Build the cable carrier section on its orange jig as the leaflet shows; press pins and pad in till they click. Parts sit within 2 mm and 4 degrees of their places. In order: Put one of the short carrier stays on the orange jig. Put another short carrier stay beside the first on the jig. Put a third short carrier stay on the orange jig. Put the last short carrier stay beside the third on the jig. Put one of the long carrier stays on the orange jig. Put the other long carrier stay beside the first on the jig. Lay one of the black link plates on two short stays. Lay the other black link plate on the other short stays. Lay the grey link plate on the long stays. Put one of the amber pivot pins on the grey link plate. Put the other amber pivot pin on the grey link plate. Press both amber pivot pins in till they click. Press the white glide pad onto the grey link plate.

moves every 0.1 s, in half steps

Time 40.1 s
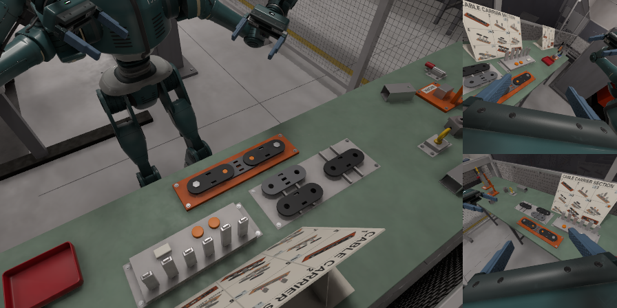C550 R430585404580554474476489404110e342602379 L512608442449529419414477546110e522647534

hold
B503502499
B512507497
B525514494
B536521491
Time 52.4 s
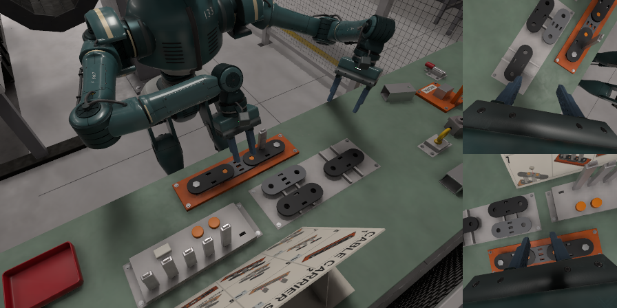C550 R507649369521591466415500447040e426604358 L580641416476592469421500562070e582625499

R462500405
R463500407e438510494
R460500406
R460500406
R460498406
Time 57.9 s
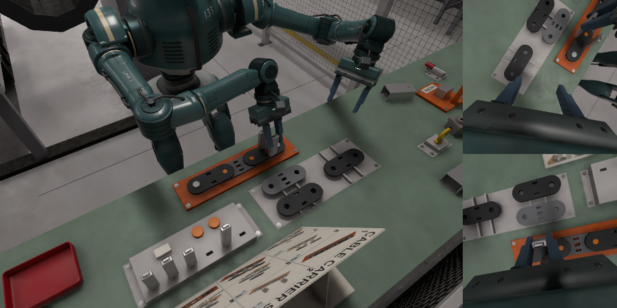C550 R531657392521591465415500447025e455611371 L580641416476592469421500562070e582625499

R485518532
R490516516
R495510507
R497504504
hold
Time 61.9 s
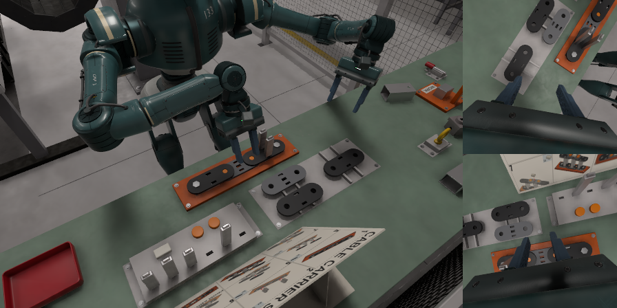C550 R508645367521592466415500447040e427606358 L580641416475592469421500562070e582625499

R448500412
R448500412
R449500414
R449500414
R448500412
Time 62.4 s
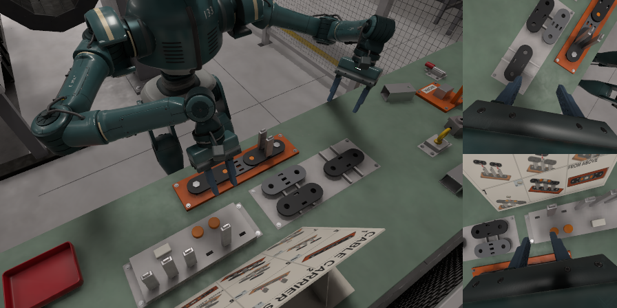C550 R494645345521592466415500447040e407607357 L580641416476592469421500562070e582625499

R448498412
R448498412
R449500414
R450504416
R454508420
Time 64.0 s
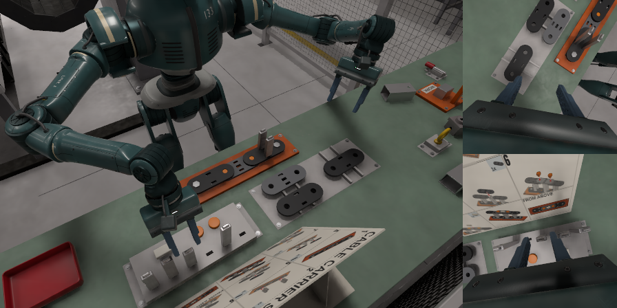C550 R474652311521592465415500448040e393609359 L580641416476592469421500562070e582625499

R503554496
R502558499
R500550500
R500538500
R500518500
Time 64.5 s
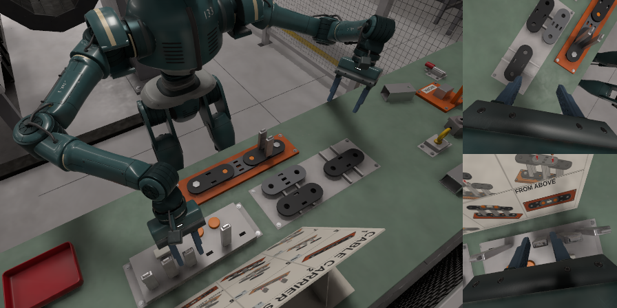C550 R474666311520592465415499448040e394614359 L580641416476592469421500562070e582625499

hold
hold
R500500500500500500474
hold
hold
hold
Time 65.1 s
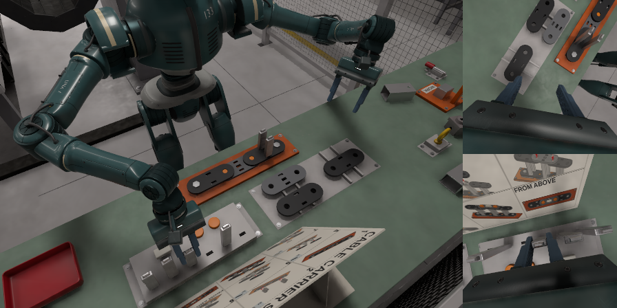C550 R474666311520591465415499448026e394614359 L580641416476592469421500562070e582625499

hold
hold
R500486500
R497472504
R486460521
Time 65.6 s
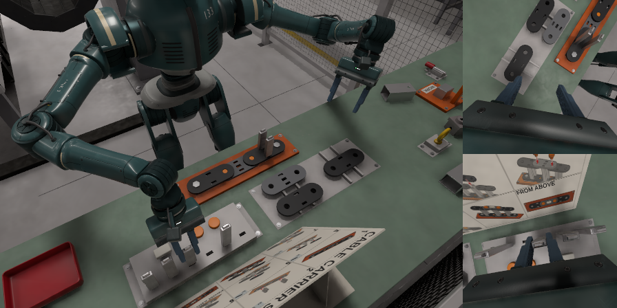C550 R474662312520591465415499448025e394613359 L580641416476592469421500562070e582625499

R476456544
R480458566
R495466581
R514482592
R528496594e515494494
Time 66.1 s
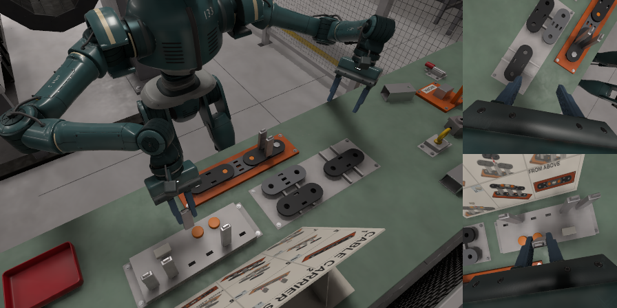C550 R473654332520591465414499448025e387610361 L580641416476592469421500562070e582625499

R534504593
R536502592
R537502593
R534502593502498499500
R531504594
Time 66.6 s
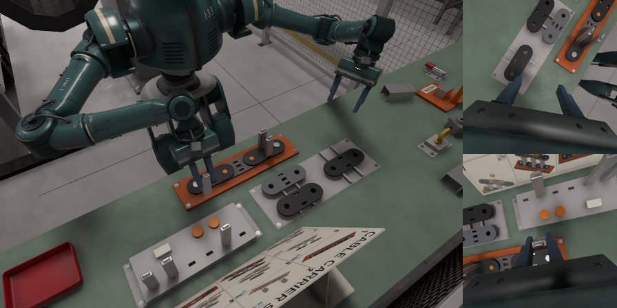C550 R483655357521591465415499448025e398611358 L580641416476592469421500562070e582625499

R524506594
R501512589
R480518580e518510500
R477520555e508510503
R485518528e501510502
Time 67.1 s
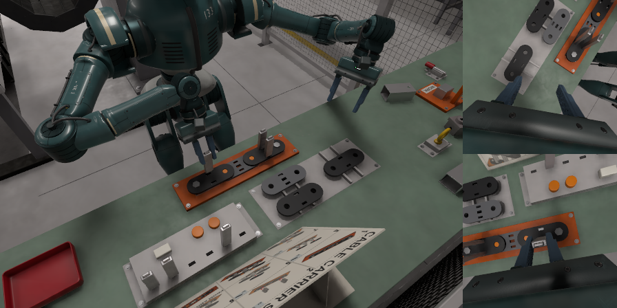C550 R482658377521591465415499448025e406614358 L580641416476592469421500562070e582625499

R493514513e498506501
R496508509
R496504505
R498502501
hold
hold
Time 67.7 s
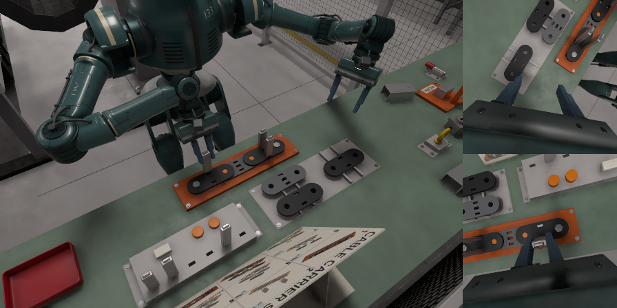C550 R481660379521591465415499447025e406615358 L580641416476592469421500562070e582625499

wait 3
R502506499
R502512499
R502514499
R500514500
R500514500
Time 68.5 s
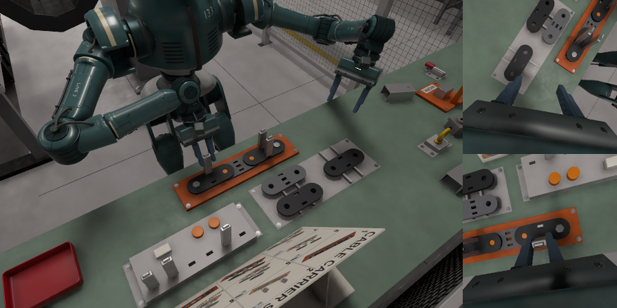C550 R481663378521591465415499447025e406617358 L580641416476592469421500562070e582625499

R500512500
R501508502502500499500
hold
hold
R501500502502500499515
hold
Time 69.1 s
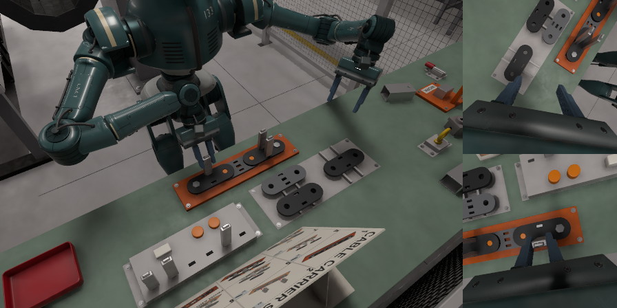C550 R481665378521591465415499448028e406618358 L580641416476592469421500562070e582625499

hold
R500500500500500500500
hold
hold
R498478501
R496454502
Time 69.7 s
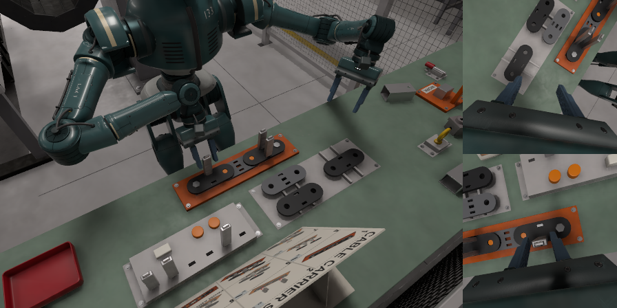C550 R481663379521592465415500448040e406617358 L580641416476592469421500562070e582625499

R493430495
R490422480
R480446447
R472480415
R467496402
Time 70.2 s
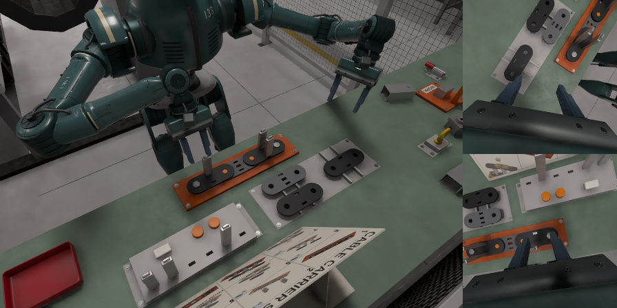C550 R477649368521592466415500448040e396610358 L580641416476592469421500562070e582625499

R467500402
R470500403
R468500399e452492516
R468498399497500499500e460488514
R469498401
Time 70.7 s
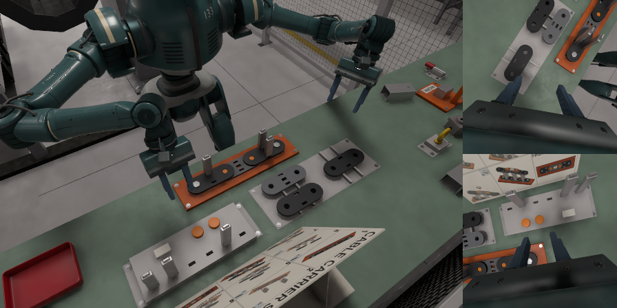C550 R467649341521592466415500447040e381608363 L580641416476592469421500562070e582625499

R467498402
R466500400
R468500399
R469498401
R470498403
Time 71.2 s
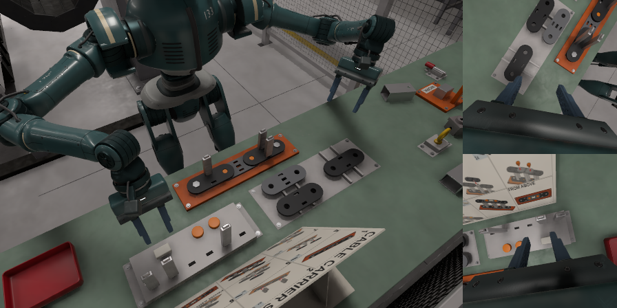C550 R459648316521591466415500447040e378608364 L580641416476592469421500562070e582625499

R472500411
R479506439
R490512467
R496512484
R497508490
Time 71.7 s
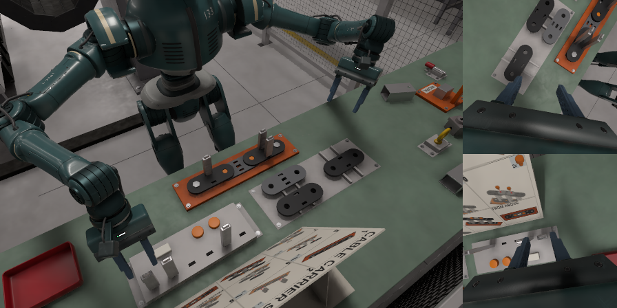C550 R452650299521591466415500447040e381609363 L580641416476592469421500562070e582625499

R500504496
hold
hold
hold
hold
R503520496
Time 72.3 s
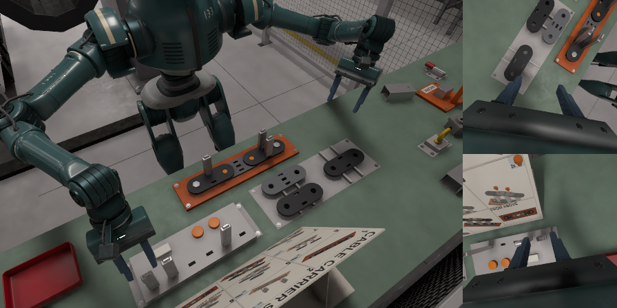C550 R452651298521591465415500447040e381609363 L580641416476592469421500562070e582625499

R504540495
R504554498500502500500
R502556499
R500550500
R500538500
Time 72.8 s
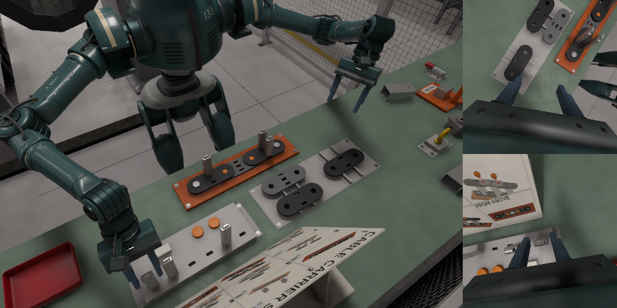C550 R453663298521591465414500448040e382613363 L580641416476592469421500562070e582625499

R500520500
hold
R500500500
R500500500500500500474
hold
hold
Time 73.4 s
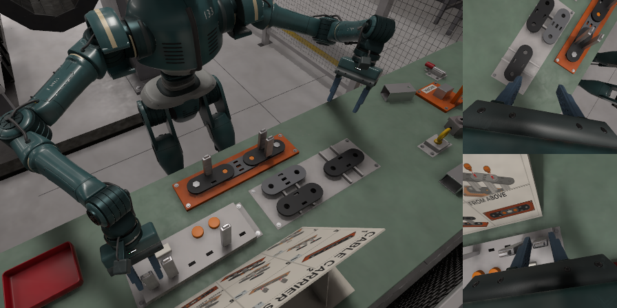C550 R453666297521591465414500448031e382614363 L580641416476592469421500562070e582625499

hold
hold
hold
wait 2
R500486500
R497472504
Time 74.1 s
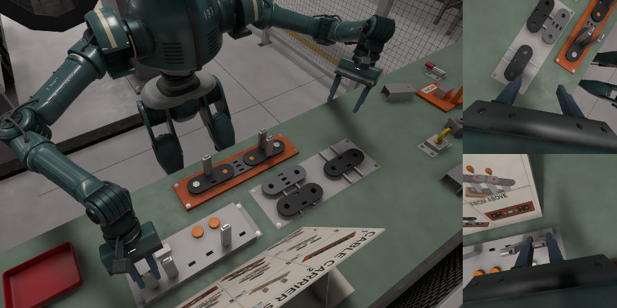C550 R453665297521591465414500448025e382614363 L580641416476592469421500562070e582625499

R485458523e473480509
R476452549e455474517
R491458570
R518470583
R544484585
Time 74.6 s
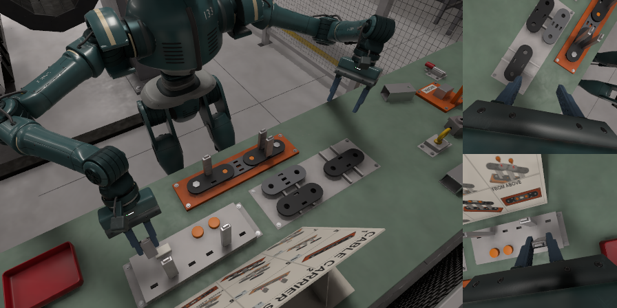C550 R452655312521591465414500448025e374609366 L580641416476592469421500562070e582625499

R561496583
R567502582
R566504581500498500500
R566502581
R566502581e560502480
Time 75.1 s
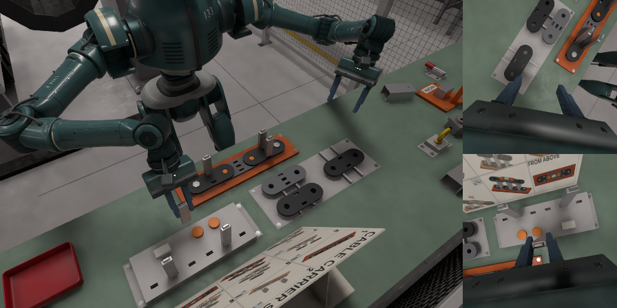C550 R472655336521591465415499448025e384611362 L580641416476592469421500562070e582625499

R566502581e567502481
R566502581e572504483
R565504581
R557504581
R529510586
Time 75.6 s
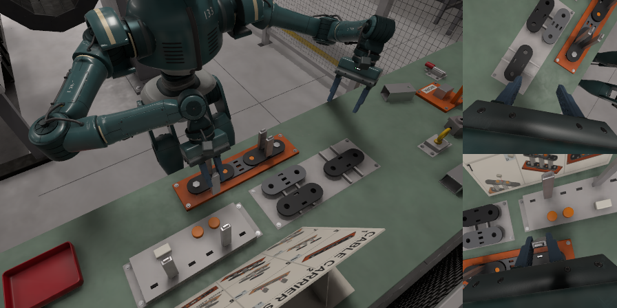C550 R489656358521591464415499448025e404613358 L580641416476592469421500562070e582625499

R497518585
R481520559
R485520532
R490516516503500501500
R496510509
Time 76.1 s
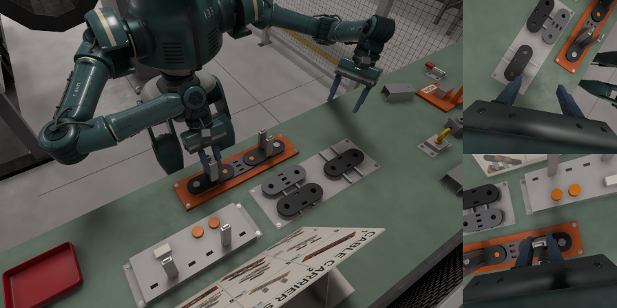C550 R486661370521591465415500448025e407617358 L580641416476592469421500562070e582625499

R497502504
hold
hold
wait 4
R500506500
R500512500
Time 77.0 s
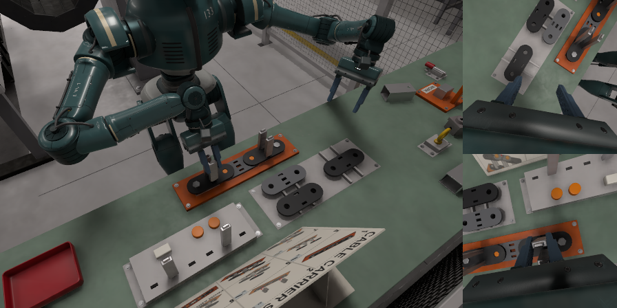C550 R486661371521591465415500448025e406617358 L580641416476592469421500562070e582625499

R500514500
R500514500
R500514500
R500512500
hold
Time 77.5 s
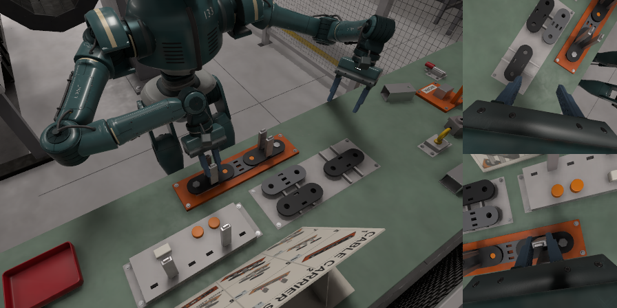C550 R486665370521591465415499448025e406619359 L580641416476592469421500562070e582625499

R500502500
hold
hold
R500502500500500500515
hold
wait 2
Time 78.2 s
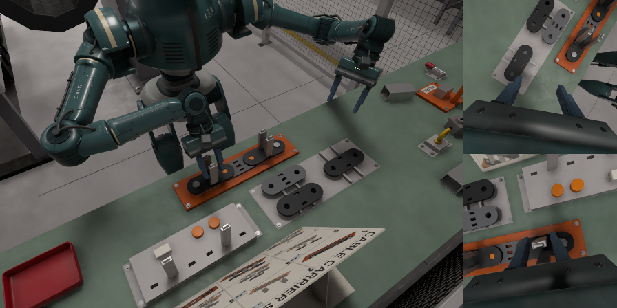C550 R486665370521591465415499448040e406619359 L580641416476592469421500562070e582625499

hold
hold
R499480503
R499456503
R499430498e505460493
R500422487
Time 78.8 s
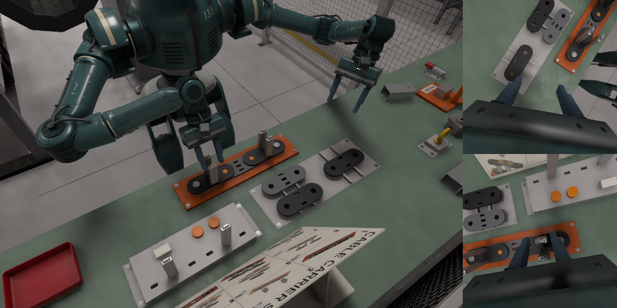C550 R486654370521591465415500448040e407614358 L580641416476592469421500562070e582625499

R507446453
R519476418
R522494403
R521498401
R522498403
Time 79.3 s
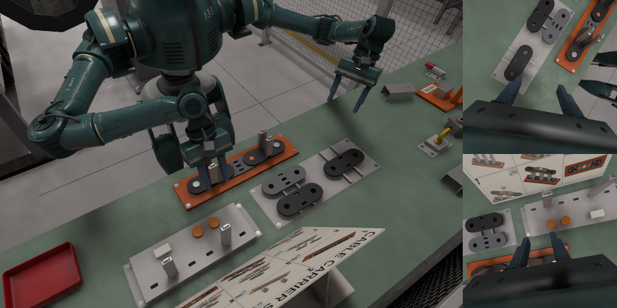C550 R490649348521592466415500448040e405610357 L580641416476592469421500562070e582625499

R524498402
R524500402
R521500410
R515506438
R508512467
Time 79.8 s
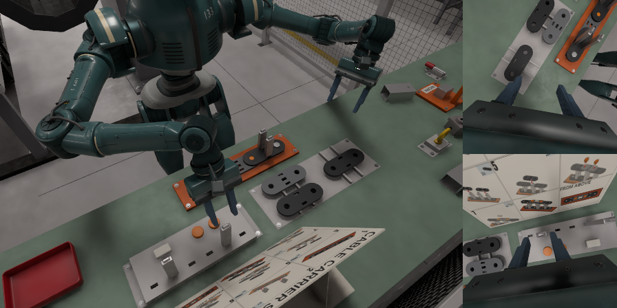C550 R495649326521592466415500448040e410610357 L580641416476592469421500562070e582625499

R503512485
R503508492500500500500
R502506495
hold
R500500500
hold
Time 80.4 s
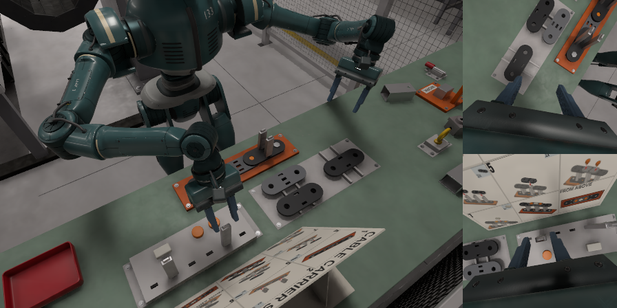C550 R495651324521592466415500448040e410611357 L580641416476592469421500562070e582625499

hold
R504514498
R504528495
R503540496
R500544500e496512502
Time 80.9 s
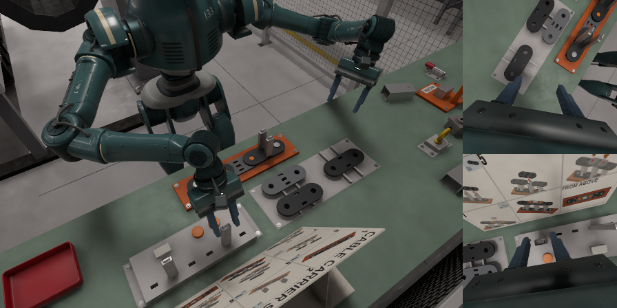C550 R496657324521592466415500448040e411613357 L580641416476592469421500562070e582625499

R500538500
R500526500
R500514500
hold
hold
R500500500500500500474
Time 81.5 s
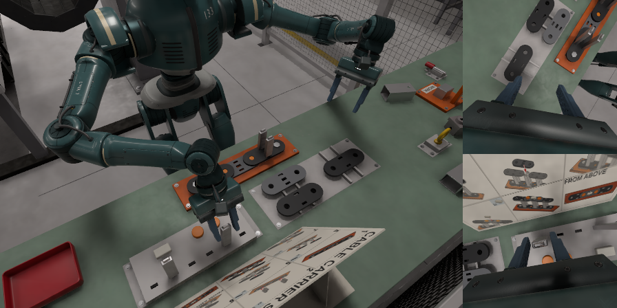C550 R496662324521592466415500448040e411615358 L580641416476592469421500562070e582625499

hold
hold
hold
hold
hold
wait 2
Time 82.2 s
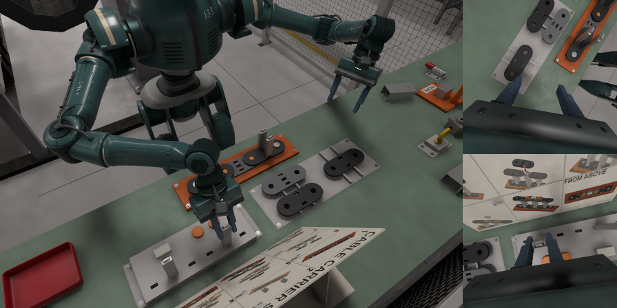C550 R496662324521592466415500448025e411615358 L580641416476592469421500562070e582625499

R500486500
R497472504
R486460521
R476456544
R481458568
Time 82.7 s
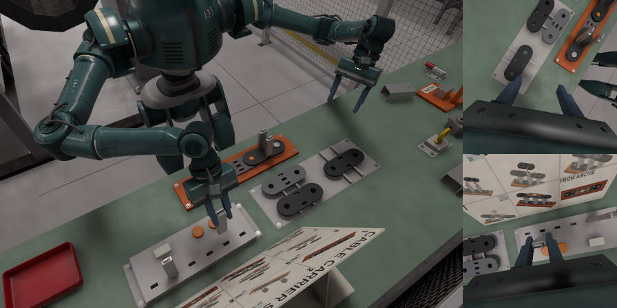C550 R492653330521591465415500448025e407612357 L580641416476592469421500562070e582625499

R496468583
R513486590
R529500591
R536506592
R537508593
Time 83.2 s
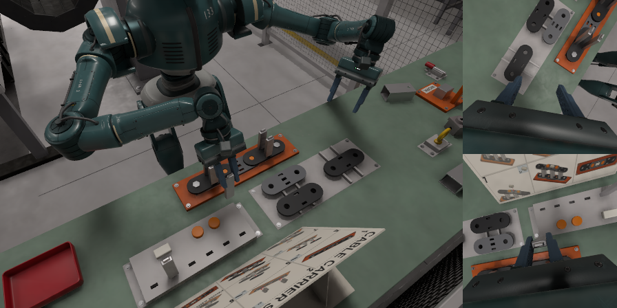C550 R499651355521591465415500448025e413611357 L580641416476592469421500562070e582625499

R534508593
R534506593
R532508592
R525510593e567502517
R501514589
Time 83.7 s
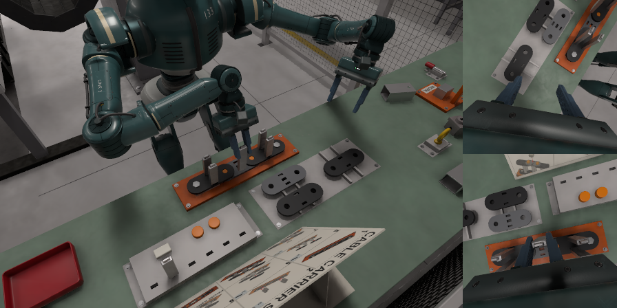C550 R507654381521591465415499448025e431613360 L580641416476592469421500562070e582625499

R480518578e528504510
R476520553e513494504
R485518528e504490500
R491514514e503494501
R495508507
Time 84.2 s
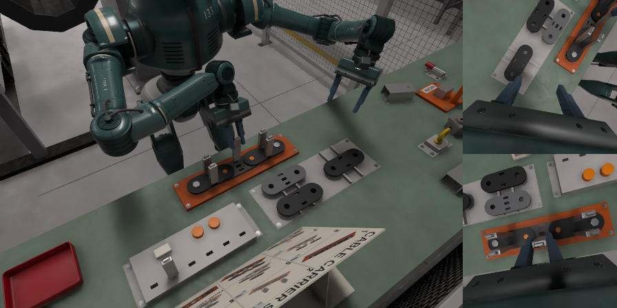C550 R503659391521591465415500448025e435613361 L580641416476592469421500562070e582625499

R497504504
hold
hold
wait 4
R501504502
R499510503
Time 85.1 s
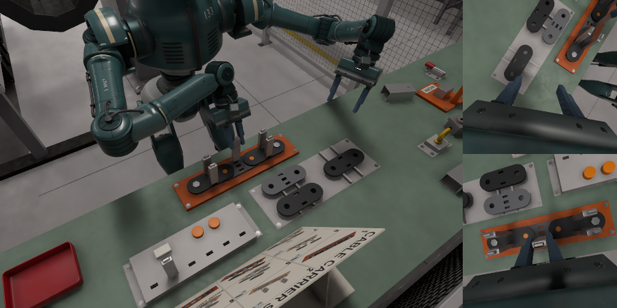C550 R503659392521591465415500448025e435613361 L580641416476592469421500562070e582625499

R499512503
R500512500
R500512500
R500512500
R500508500
